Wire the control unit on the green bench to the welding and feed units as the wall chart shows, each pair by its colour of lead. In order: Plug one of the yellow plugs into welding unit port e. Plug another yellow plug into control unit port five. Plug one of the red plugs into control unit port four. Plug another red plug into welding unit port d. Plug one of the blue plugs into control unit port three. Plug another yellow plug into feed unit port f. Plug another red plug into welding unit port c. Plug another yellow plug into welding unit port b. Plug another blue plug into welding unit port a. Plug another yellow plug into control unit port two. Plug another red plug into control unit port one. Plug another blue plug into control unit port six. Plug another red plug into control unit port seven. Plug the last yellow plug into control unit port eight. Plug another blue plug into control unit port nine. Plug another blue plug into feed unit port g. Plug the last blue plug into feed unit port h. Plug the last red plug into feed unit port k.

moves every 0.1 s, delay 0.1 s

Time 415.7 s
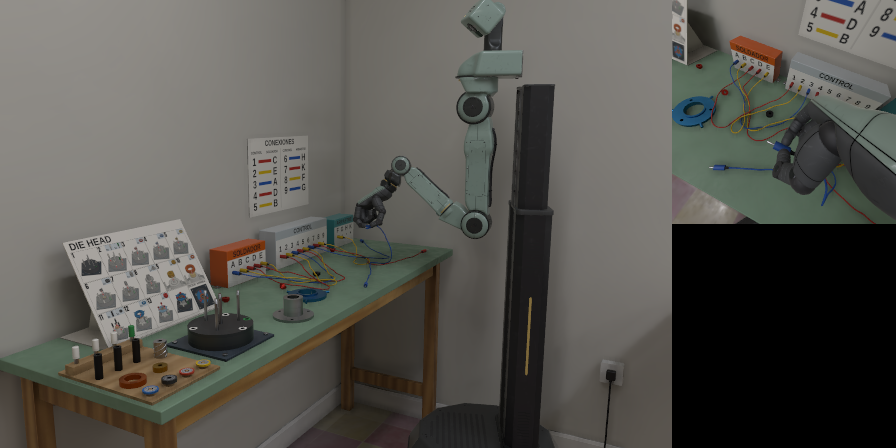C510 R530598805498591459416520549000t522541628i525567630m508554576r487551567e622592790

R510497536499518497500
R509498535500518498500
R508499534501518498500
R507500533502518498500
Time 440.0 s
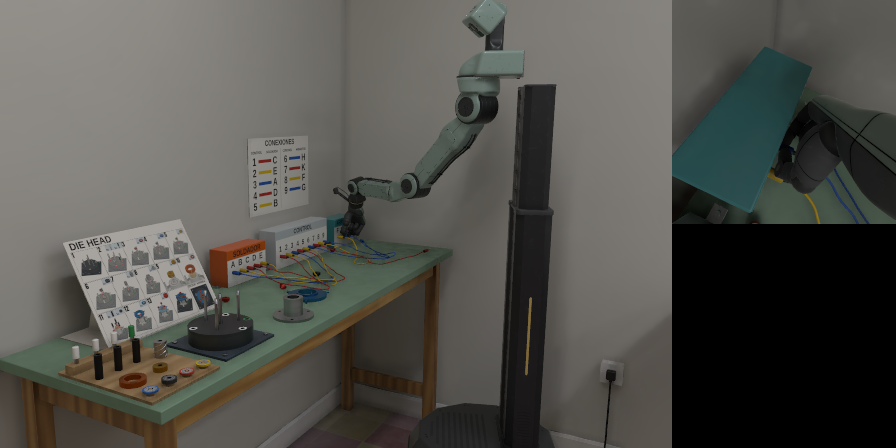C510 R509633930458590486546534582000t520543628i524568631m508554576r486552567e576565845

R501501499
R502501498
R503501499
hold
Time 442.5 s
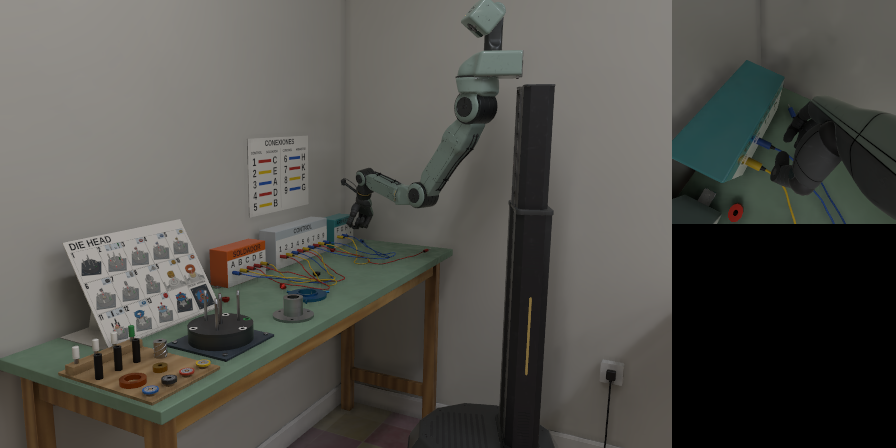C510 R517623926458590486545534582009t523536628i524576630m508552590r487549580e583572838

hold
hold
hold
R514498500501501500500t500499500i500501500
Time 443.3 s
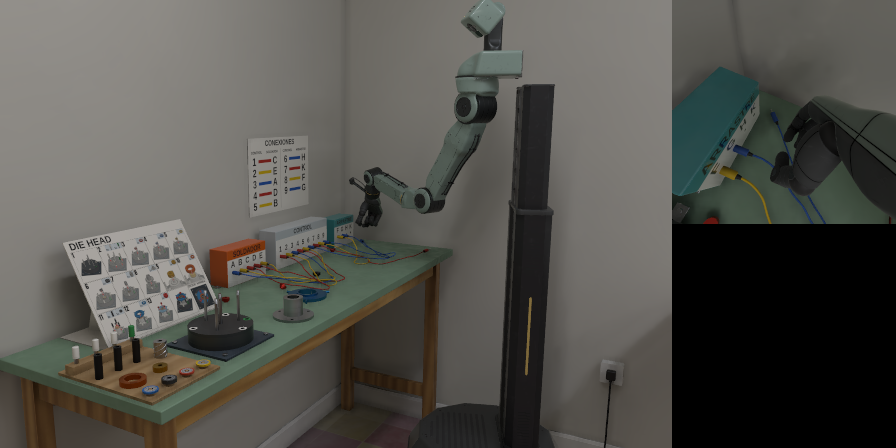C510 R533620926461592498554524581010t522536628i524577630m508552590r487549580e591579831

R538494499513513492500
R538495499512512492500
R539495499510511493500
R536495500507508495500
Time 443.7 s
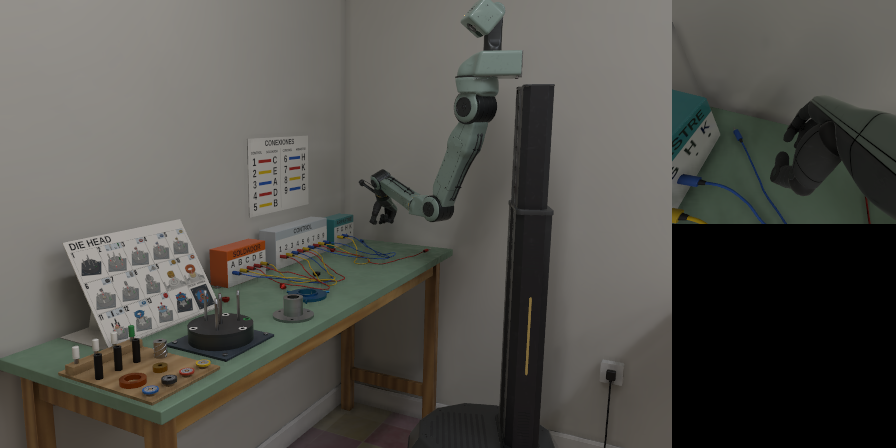C510 R550617926473594521569504572010t522536628i524577630m508552590r487549580e597584822

R530496500
R517498500
R505499501500500499500
hold
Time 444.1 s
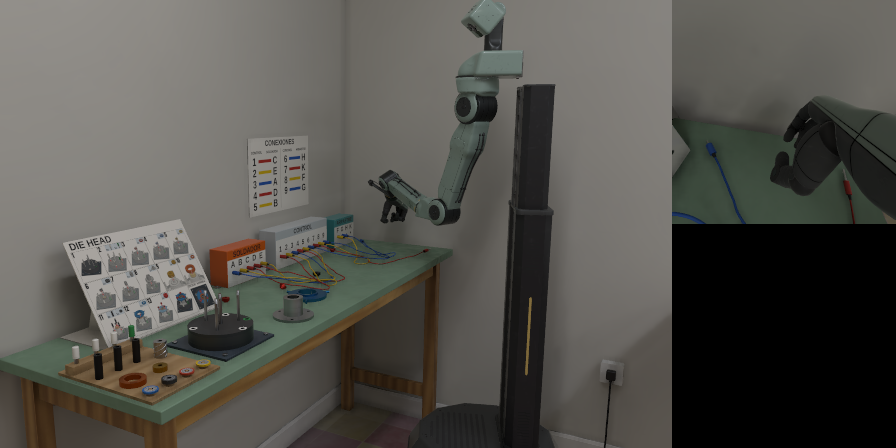C510 R559616927475594524571501570010t522536628i524577630m508552590r487549580e601586820

hold
hold
hold
B503500503
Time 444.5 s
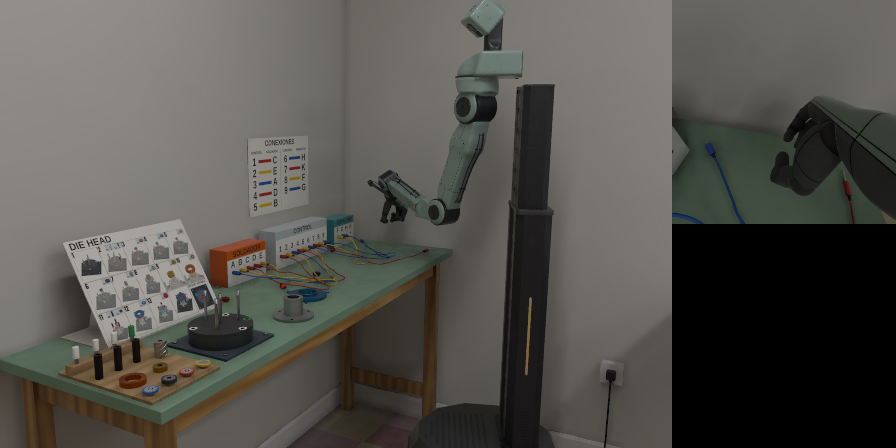C510 R559616927476594524571500570010t522536628i524577630m508552590r487549580e600586820

B513500515
B525501530
R495502499 B535501543
B540502548
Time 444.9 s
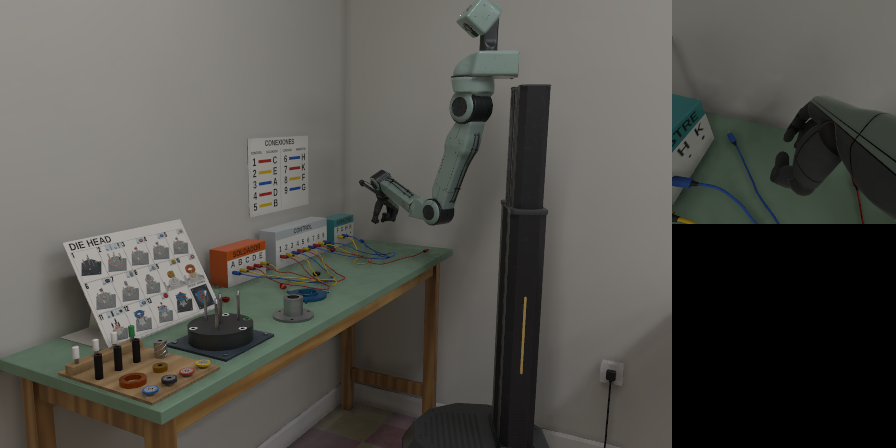C510 R539616921473594522565501576010t522536628i524577630m508552590r487549580e588586818

B540502548
R501499499 B534501540
B523501528
B511500514
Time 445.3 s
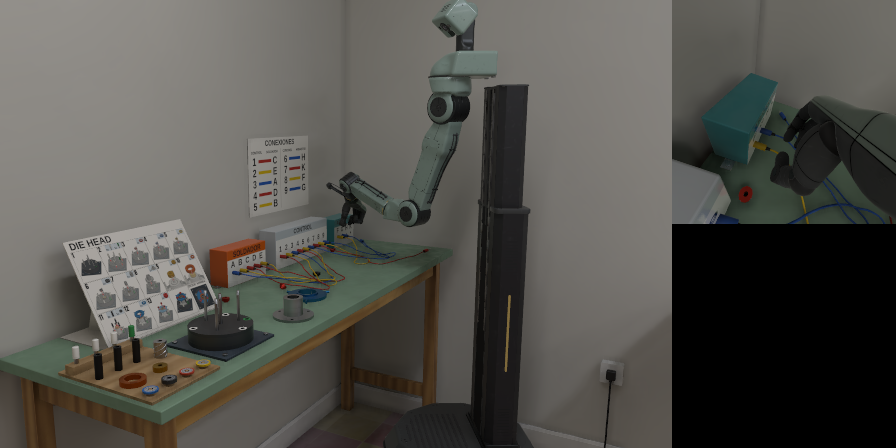C510 R507616909472594519555500583010t523536628i524577630m508552590r487549580e570586813

R504498502
R504499502
hold
hold
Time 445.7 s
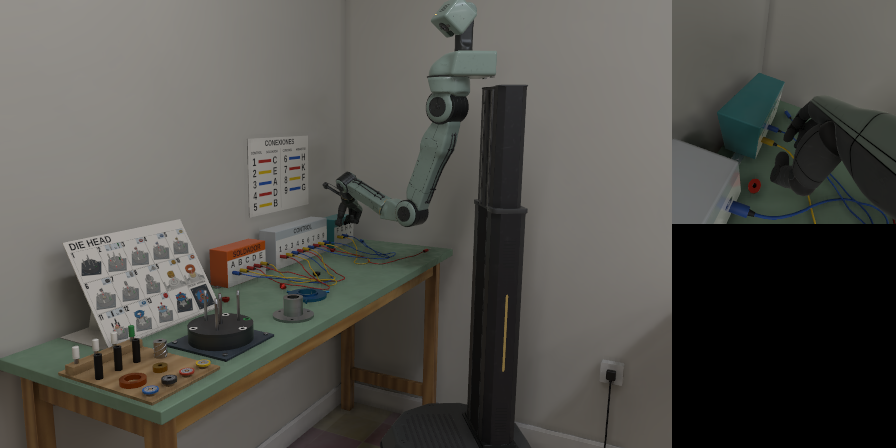C510 R507616909471594518555500584010t523536628i524577630m508552590r487549580e570586812

hold
R507502509t500498500i500502500
R516504520500501500500
R523505530500504500500
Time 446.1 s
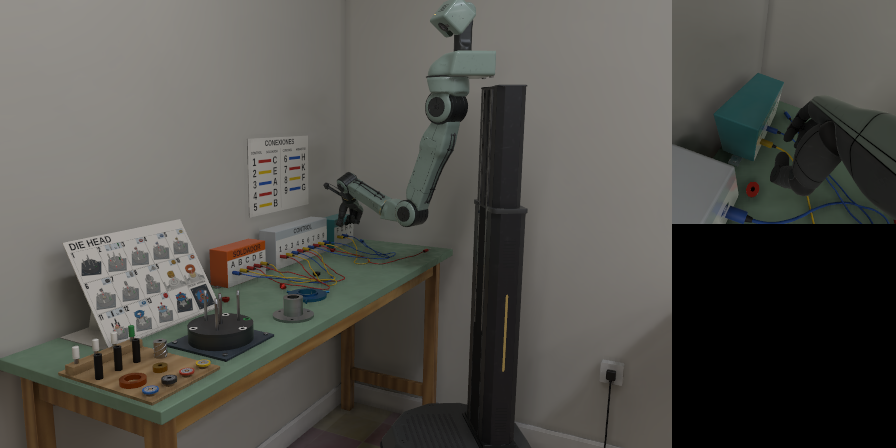C510 R510617913472594519555500583012t522534628i524579630m508552590r487549580e570586814

R526506535500507500500
R527508537500509500500
R528509537501510500500
R529509537501510500500
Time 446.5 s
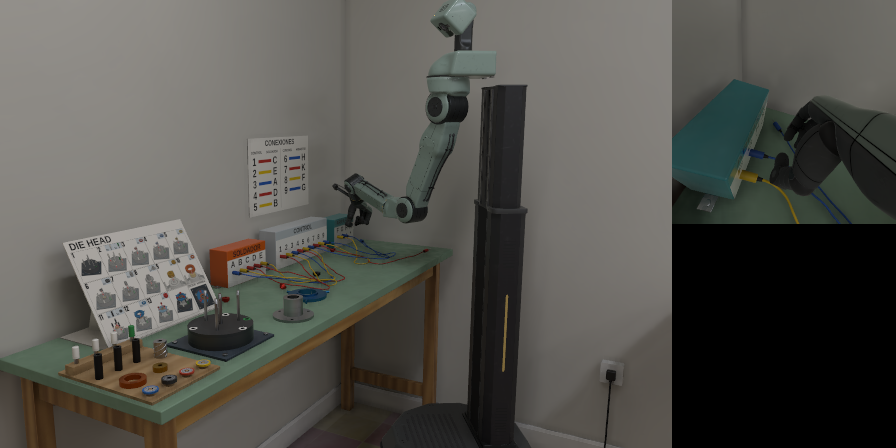C510 R522621929474594522565501576013t522534628i524579630m508552590r487549580e570583822

R528510536501510499500
R524512532501509499500
R520514526500506500500
R513516517501503500500
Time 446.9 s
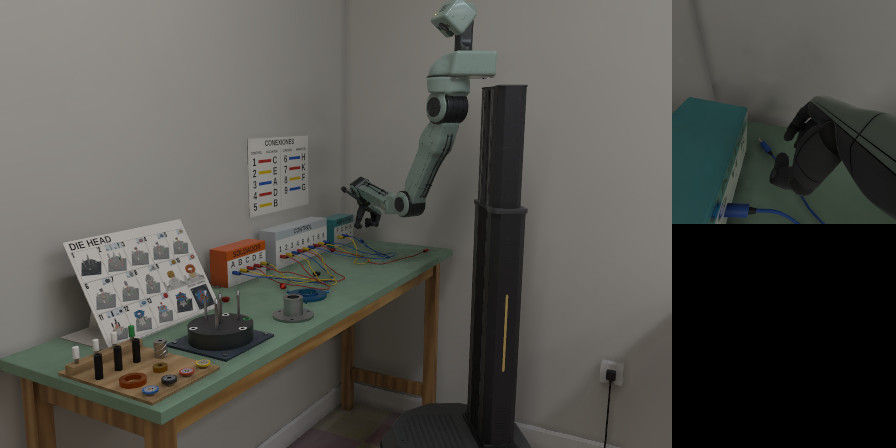C510 R533626943477594524574501567013t522534628i524579630m508552590r487549580e569579831

R507518508
R503511503
R500503500500501500500
hold
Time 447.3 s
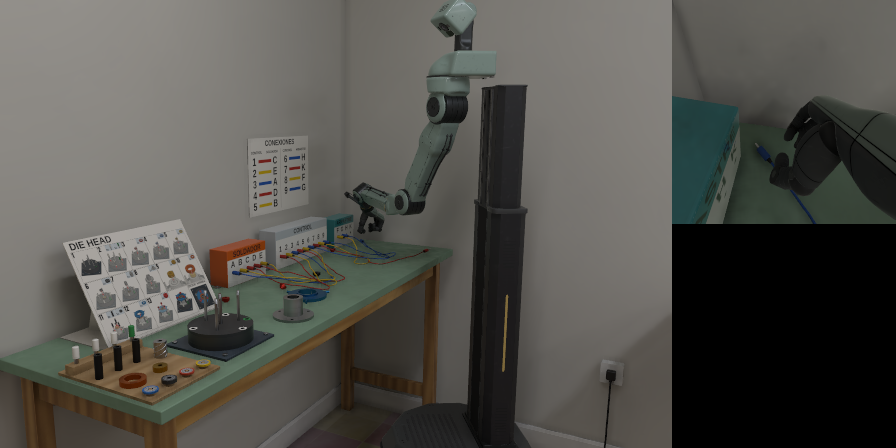C510 R535631946477594526575500566013t522534628i524579630m508552590r487549580e570578833

hold
R500500500
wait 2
R494507506
R489515513
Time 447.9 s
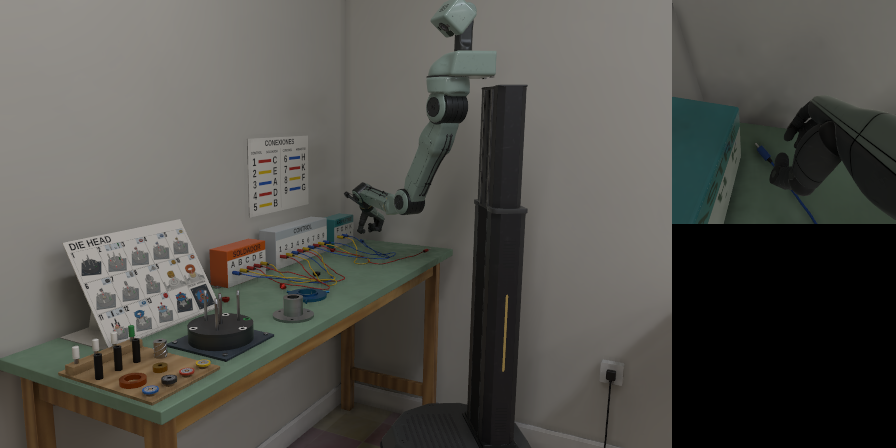C510 R534631946477594526575500566013t522534628i524579630m508552590r487549580e569577834

R489520513
R491522510
R496520505
R499514501
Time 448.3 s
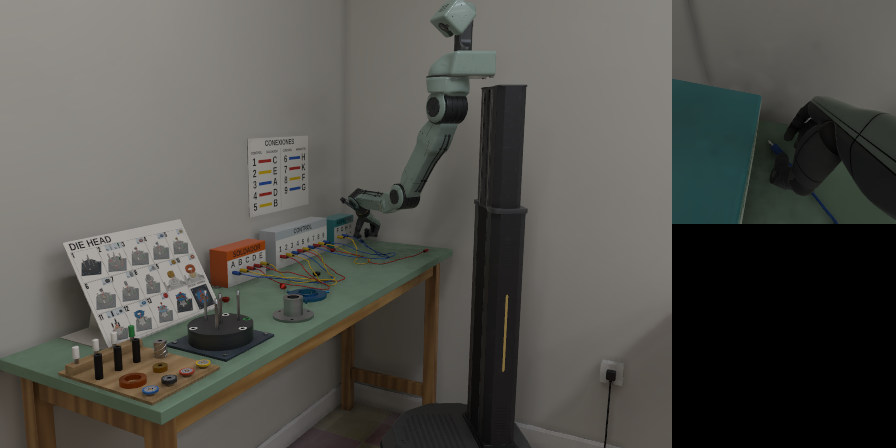C510 R530641951478594525575500566013t522534628i524579630m508552590r487549580e565572840

R501508499
hold
hold
Rt500501500i500498500
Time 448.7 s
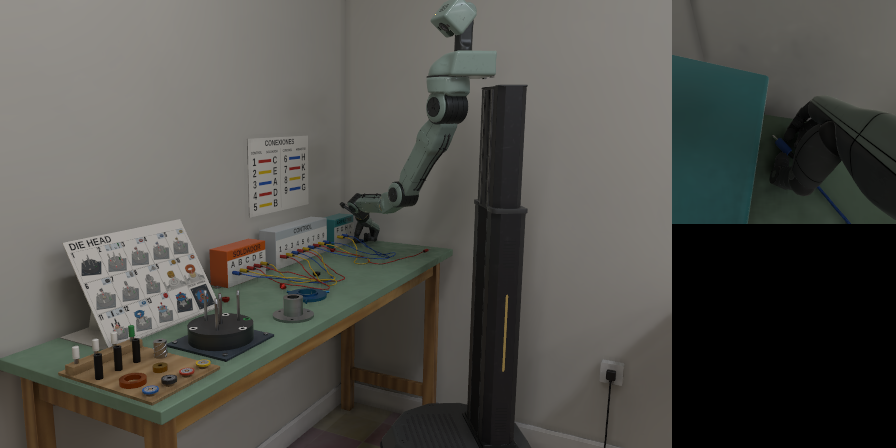C510 R530644951477594525575500566013t522534628i524579630m508552590r487549580e564572841

Rt500505500i500495500
hold
Ri501495500
Ri501495500
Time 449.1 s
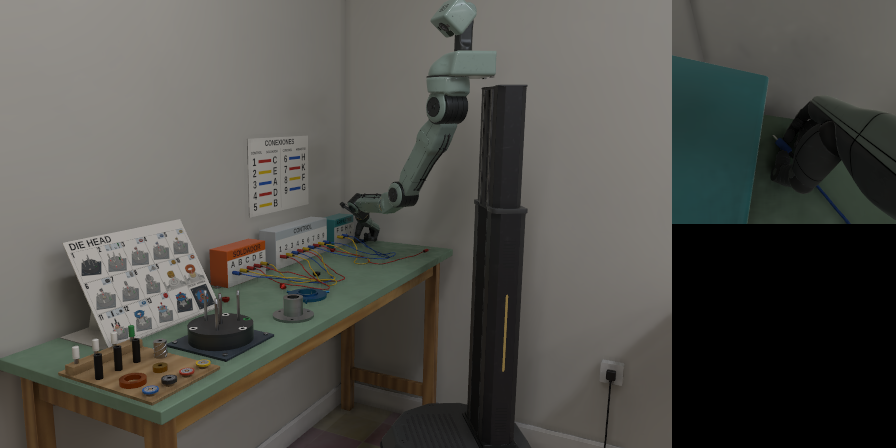C510 R530644951477594525575500566006t523538628i524574631m508552590r487549580e564572841

Ri501495500
Rt500502500i499500500
Rt500500499i500498499m500500499r500500499
Rt501503498i501495497m500500496r500500497
